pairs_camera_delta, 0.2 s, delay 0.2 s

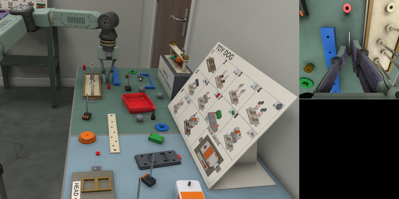R -186 -95 1181, -9 88 46, -98 0 -21, 12. Base. Camera 497, 10 -88 -46

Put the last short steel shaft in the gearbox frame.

position x=+0 y=-2 z=-1 rotation rx=+0.0 ry=+0.0 rz=+0.1 grip=+1
